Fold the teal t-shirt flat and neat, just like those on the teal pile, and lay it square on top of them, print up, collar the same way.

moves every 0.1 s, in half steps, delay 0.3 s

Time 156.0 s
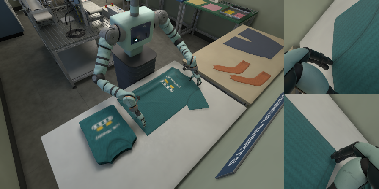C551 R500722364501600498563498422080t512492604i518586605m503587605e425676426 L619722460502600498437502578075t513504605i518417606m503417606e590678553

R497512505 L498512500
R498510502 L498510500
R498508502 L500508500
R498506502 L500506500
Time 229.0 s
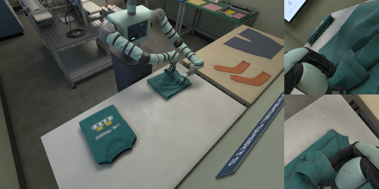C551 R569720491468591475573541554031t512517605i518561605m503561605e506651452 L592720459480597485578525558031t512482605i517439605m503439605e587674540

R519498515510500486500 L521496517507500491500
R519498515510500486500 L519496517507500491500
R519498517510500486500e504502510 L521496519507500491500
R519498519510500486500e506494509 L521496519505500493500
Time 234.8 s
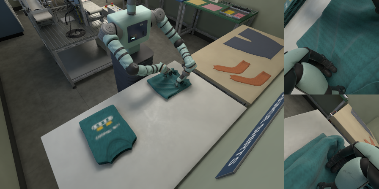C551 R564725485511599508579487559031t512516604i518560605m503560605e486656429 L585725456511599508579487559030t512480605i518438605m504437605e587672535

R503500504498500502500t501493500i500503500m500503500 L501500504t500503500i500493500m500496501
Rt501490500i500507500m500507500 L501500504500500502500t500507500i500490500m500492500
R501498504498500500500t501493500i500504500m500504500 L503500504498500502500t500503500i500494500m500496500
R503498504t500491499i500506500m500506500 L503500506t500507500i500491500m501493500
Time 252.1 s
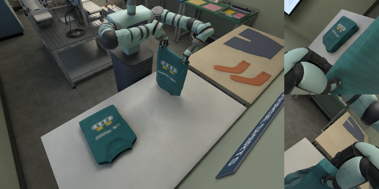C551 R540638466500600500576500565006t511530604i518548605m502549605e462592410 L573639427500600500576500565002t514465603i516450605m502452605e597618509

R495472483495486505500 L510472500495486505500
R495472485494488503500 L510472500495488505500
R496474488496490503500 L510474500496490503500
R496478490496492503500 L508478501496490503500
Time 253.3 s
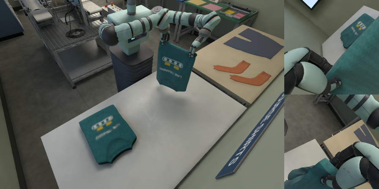C551 R539626458495600493562509578006t512530604i518548605m502549605e463588412 L579626426495600493562509578002t513465603i516450605m502452605e599611513

hold
R496498501
hold
hold
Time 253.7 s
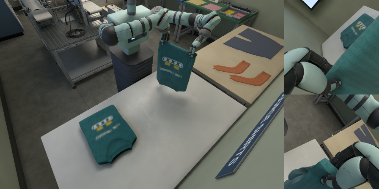C551 R539626458495600493562509578006t512530604i518548605m502549605e463588412 L579626426495600493562509578002t513465603i516450605m502452605e599611513

hold
hold
hold
hold
hold
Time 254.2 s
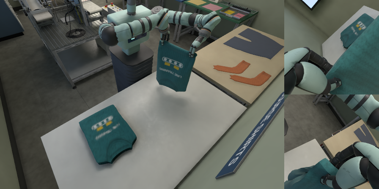C551 R539626458495600493562509578006t512530604i518548605m502549605e463588412 L579626426495600493562509578002t513465603i516450605m502452605e599611513

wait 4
R497496496498496502500 L500496500498496502500
R496496488496492503500 L504494499496490503500
R496494487494490503500 L508494501494488503500
R495494485493488505500 L508494501493488505500
R495494483493486505500 L508496501493488505500
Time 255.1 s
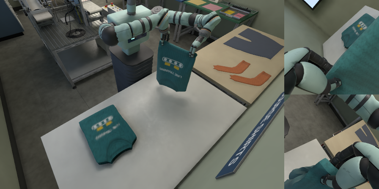C551 R539626457494599492561510579006t512530604i518548605m502549605e463588412 L579626426494599492560510579002t513465603i516450605m502452605e599612514

R495496481493486505500 L508496501493486505500
R496496478490486504500 L510494500493484505500
R496494476490484504500 L510494500492484503500
R496494474491484506500 L508494501490484504500
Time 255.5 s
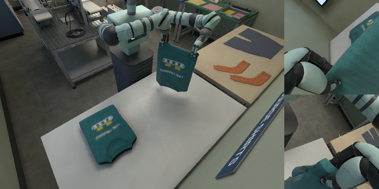C551 R538625453492599487552516584006t513530604i518547605m502549605e464588412 L581625426491599487552516584002t513465603i516450605m502452605e601613516

R496494474489482506500 L509494503489484506500
R495492472488482504500 L509494503489482506500
R497492470487482504500 L511492502488480504500
R497494470487480504500 L508492501488480504500
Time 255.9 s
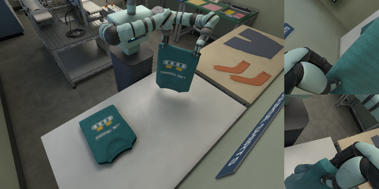C551 R538625446490597479541523588005t513530604i518547605m502548604e466588413 L584625425490597479541523588002t513465603i516450605m502452605e603615521

R496494466487478504500m502491496 L508494501487480504500
R498494464487478504500 L508494501486478502500
R500496464484480503500 L508496499486478502500
R499498460482480503500 L505498495484478503500
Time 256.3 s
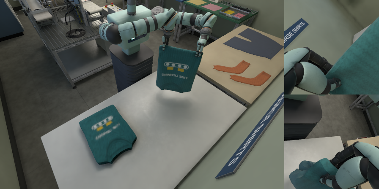C551 R538624439491595469526532591005t514530604i517547605m502548604e468587414 L587624425491595469526532591002t513465603i516450605m502452605e605616526

R499498458480480503500 L505500493482480503500
R499498456480478501500i499481491 L505500491482480501500
R501500455480478501500 L505500491482478501500
R501500455480480501500 L503500491480478499500
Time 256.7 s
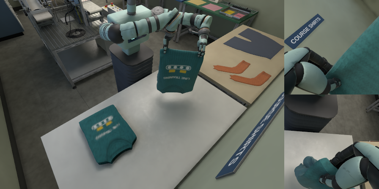C551 R538624431494591459513542590005t515529605i517547605m504548604e470587415 L589624424494591459512542590002t513465603i516450605m502452605e607618530

R503500455480480499500 L501500492480478499500
R502500453479478497500 L501500492482478499500
R502500453479478497500 L498500490481478497500
R504500453479478497500 L498500488479478495500
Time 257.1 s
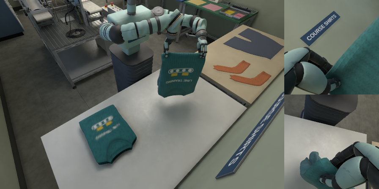C551 R540624419502583444496556583005t515529605i517547605m504547604e472587415 L590624421502583444496556583002t513465603i516450605m502451605e607623532

R504500453481478497500 L498500488481478495500
R506500452481478495500 L496500490481478495500
R506500452479478493500t502532483 L498500488481478493500
R511500454479482493500 L501504482481480493500
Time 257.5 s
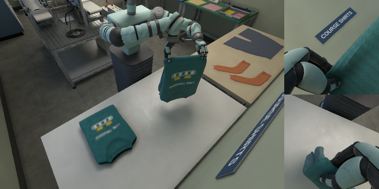C551 R542624407514574434484567572005t515530605i517547605m504547604e472590414 L591625418514574434484567572002t512465603i517450605m502451606e605632530

R514504453481484493500 L504504477479482493500
R516506451480484491500m500492496 L508504474478484491500
R514504451478486491500 L506504475480486489500
R514502453480486491500 L504504475482486491500e471528474
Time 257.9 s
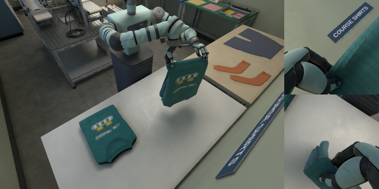C551 R545625396527563427477578559005t516529605i517547605m504547604e471596412 L592625414528563428477577559002t512465603i517450605m502451606e601643524

R515502455480486489500 L504504477482484491500e471526472
R515504457480486489500 L504504477482486491500
R515504459482488489500 L504504477482486491500
R518502461484490488500 L508502476482488491500
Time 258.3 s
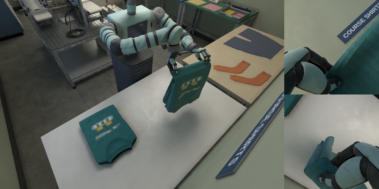C551 R549626384540551423476586545004t516529605i517547604m504546604e471603410 L595626407540551423477586545002t512465603i517450605m502451606e594651519

R518502463484492490500 L514504473484492490500
R521504466484496490500t501533483 L517504471486496490500
R523502468486498490500 L521502470487498492500
R523502470488500490500 L522502472488500492500
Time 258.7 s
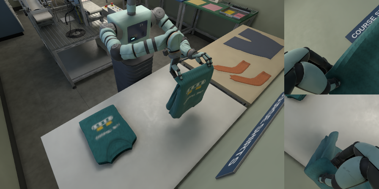C551 R554627374549538422479593532004t517529605i517547604m504546604e471609409 L597628401550538422479593531002t512465603i517450605m502451606e588656513

R522502472488500492500i499481491 L522502472488500492500
R518502475487500492500m500492496 L520502474489500494500
R516502477488500492500 L516500477489500494500
R517500479490500491500 L515500479491500493500
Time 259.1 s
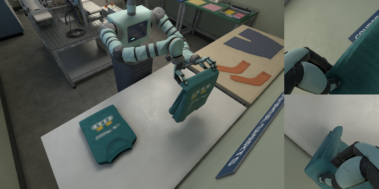C551 R559628366552528419485596523004t517529605i517547604m504546604e473613409 L602629394553527419485596523001t512465603i516450605m502451606e584656508

R515500479491500493500 L515500481491500495500
R513500482491500493500 L513500484491500495500
R512500486491500493500 L512500486493500495500
R505498493 L507498493
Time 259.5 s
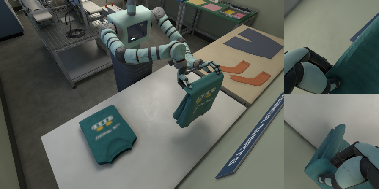C551 R563629360554519418489598516004t517529605i518546605m504546604e476615411 L606630388554519418490598515001t512465603i516450605m502451606e580653502

hold
hold
hold
R499496504
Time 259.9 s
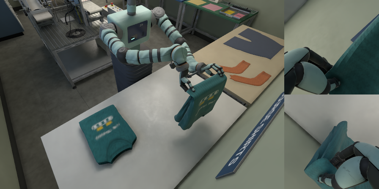C551 R566630357554514417492599511004t517529605i518546605m504546604e478616411 L609630384554514417492599512001t512465603i516450605m502451606e578649498

hold
hold
R499496504 L497496507
hold
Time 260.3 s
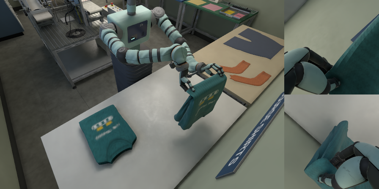C551 R566630357554514417492599511004t517529605i518546605m504546604e478616411 L609630384554514417492599512001t512465603i516450605m502451606e578649498

R499496504
hold
hold
hold
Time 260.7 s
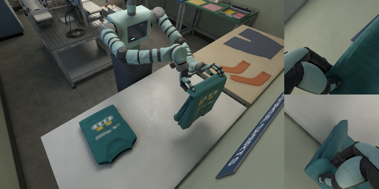C551 R566630357554514417492599511004t517529605i518546605m504546604e478616411 L608630385554514417492599512001t512465603i516450605m502451606e578649498

hold
hold
hold
hold
hold
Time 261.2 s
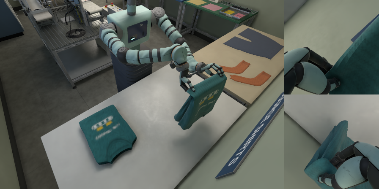C551 R566630357554514417492599511004t517529605i518546605m504546604e478616412 L609630385554514417492599512001t512465603i516450605m502451606e578649498

hold
B500499500
B500495500
B500487500
B500479500
B500472499
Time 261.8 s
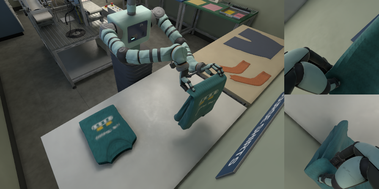C551 R566630357554514417492599511004t517529605i518546605m504546604e478616411 L608630385554514417492599512001t512465603i516450605m502451606e578649498

B500464499
B500457499
B500451499
B500446499
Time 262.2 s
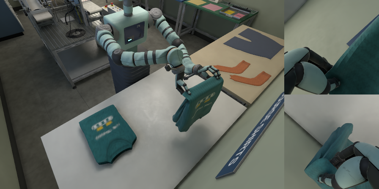C551 R560630352554513417492599511004t517529605i518546605m504546604e471616406 L602630380554514417492599512001t512465603i516450605m502451606e571649492

B500441499
B500437498
B500434498
B500431498
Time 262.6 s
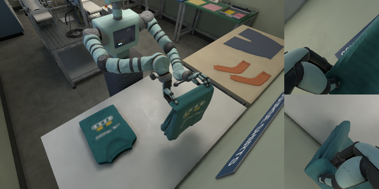C551 R540630336554514417492599511004t517529605i518546605m504546604e454616393 L582630364554514417492599512001t512465603i516450605m502451606e555649479

B500430498
B500431499
B500431499
B500432498
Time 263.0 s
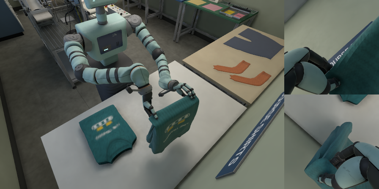C551 R515630317553514416492599511004t517529605i518546605m504546604e431616375 L558630344553514416492599512001t512465603i516450605m502451606e532649460

B500436498
B499440499
B499443499
B500448499
